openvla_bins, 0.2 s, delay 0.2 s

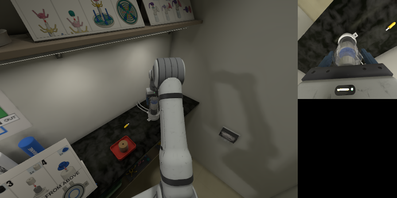R 39 25 907, 0 79 61, -98 13 -16, 88. Base. Camera 726, 0 -79 -61

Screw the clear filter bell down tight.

128 128 128 128 128 128 153 128 128 128
